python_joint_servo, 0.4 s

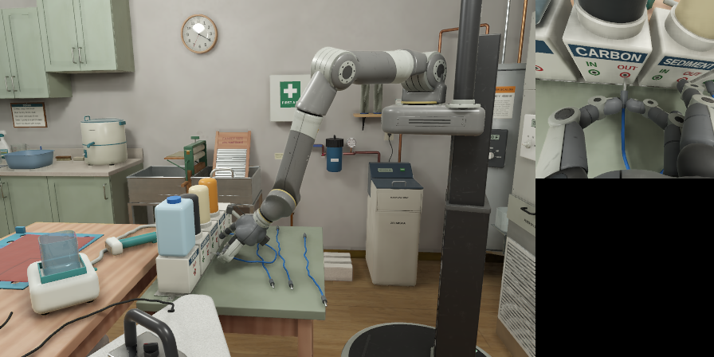R joints -59 84 -14 86 58 -33 90, 601 399 772, 71 10 -70, 25 -96 12, 5, tips 0 -16 158, 30 94 176, 0 12 161, -30 98 175. Torso joints 942. Camera -16 1428 1276, 40 -89 -21, -92 -40 -2
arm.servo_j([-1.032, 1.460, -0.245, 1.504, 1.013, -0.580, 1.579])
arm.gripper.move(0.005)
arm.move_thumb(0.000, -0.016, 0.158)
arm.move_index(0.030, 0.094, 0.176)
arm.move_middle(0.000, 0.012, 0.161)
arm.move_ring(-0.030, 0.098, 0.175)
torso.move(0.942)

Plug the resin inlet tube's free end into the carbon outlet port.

arm.servo_j([-1.016, 1.465, -0.245, 1.479, 1.003, -0.549, 1.558])
arm.gripper.move(0.000)
arm.move_thumb(0.000, -0.009, 0.154)
arm.move_middle(0.000, 0.000, 0.154)
arm.move_ring(-0.030, 0.096, 0.176)
